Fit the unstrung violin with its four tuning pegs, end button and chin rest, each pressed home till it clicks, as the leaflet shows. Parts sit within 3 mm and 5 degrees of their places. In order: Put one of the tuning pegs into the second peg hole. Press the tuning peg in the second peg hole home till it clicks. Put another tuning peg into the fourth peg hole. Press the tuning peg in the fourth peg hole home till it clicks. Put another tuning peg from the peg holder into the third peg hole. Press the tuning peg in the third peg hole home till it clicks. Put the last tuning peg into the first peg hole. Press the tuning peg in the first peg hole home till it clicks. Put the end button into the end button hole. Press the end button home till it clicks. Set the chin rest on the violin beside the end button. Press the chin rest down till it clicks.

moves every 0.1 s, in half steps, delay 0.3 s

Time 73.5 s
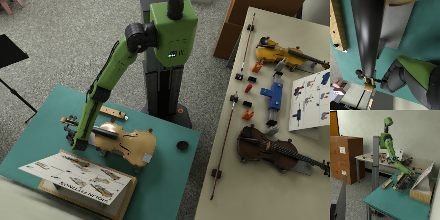C563 R363792371425508565502600491000t514536625i516554626m506545563r490543556e423729397

R492492475496500494500t501491500i499512500m500498503r500498504
R488488469496500494500t501495500i499509500m500498505r500499505
R490484471496500494500t501498500m500499508r500499506
R493478483500500498500i500501499r500499506
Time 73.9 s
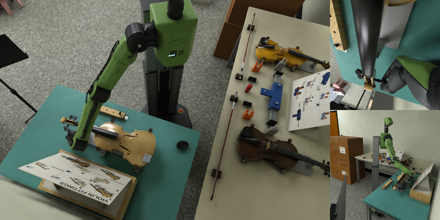C563 R363792371425509565504600491003t514533625i516557626m506545563r490543556e423728395

R498478496502500504500m500500504r500499505
R503486508502498506500m500500502
R507494517504500506500m500500502
R510498521504500506500m500500502
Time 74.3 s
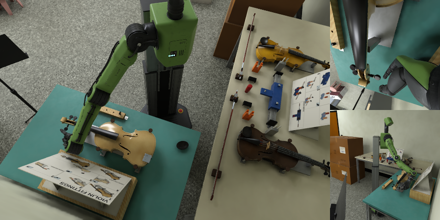C563 R361790365425513565508599489011t515528625i515566626m506543569r490542561e423725389

R510500521503500508500m500501502
R510500523
R508500527504502506500
R508500525i500498500
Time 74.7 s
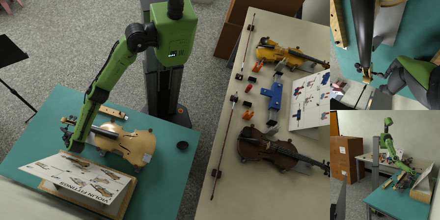C563 R362787367424508565503600491011t515529625i515566625m506543573r490541565e422727394

Ri501497500
Ri501496500
R504502520i501495500
R499502510504502496500
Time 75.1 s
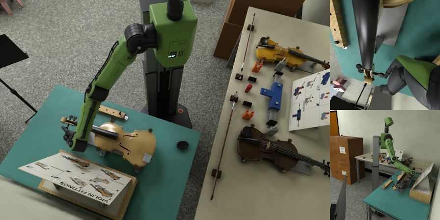C563 R363787368424505564499600490012t515529625i514568626m507544574r490541565e421728398

R495500492501502492500i501495499
R493502483501502490500
R493500481499500492500
R497500486i500502500
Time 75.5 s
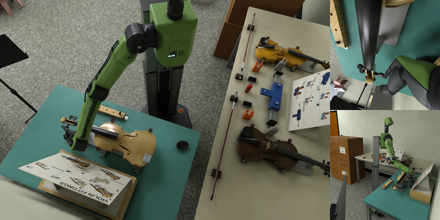C563 R363787369424506565499600491011t515529625i515566626m507544574r490541565e421728398

hold
R500500498
Ri499502500
R496500500500498500500
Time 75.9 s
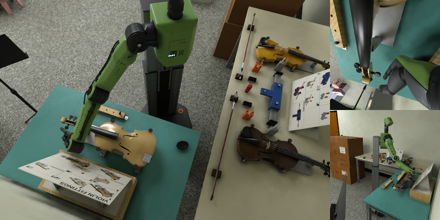C563 R361787366425510565505599490009t515529625i516562625m507544574r490541565e422726393

R474496504498494504500
R445490510495490510500
R419484516493484513500
R402482519491478515500
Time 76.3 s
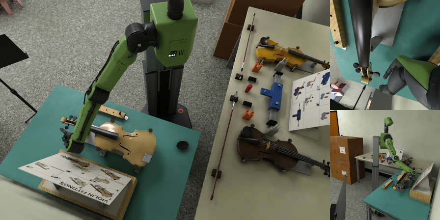C563 R362787366425510565505599490011t515529625i515565625m507544574r490541565e422726392

R398486518489472517500
R400492518489468517500
R406496521487464515500
R412498525487464515500
